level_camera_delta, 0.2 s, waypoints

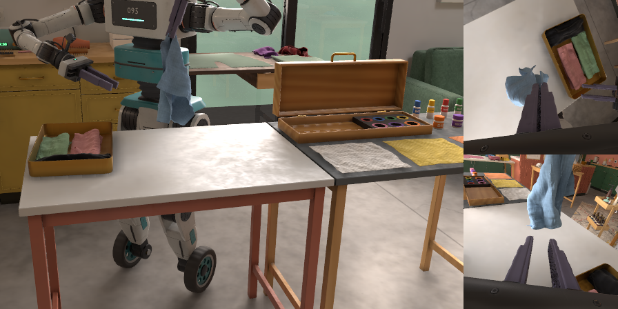R -389 413 1749, 89 34 -30, -32 0 -95, 27. L -177 221 1638, -31 94 -10, -95 -30 9, 2. Base. Camera 618, 1 35 94, 100 -3 0

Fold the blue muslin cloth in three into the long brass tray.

R500500500 L499500502495515498499 B500500500
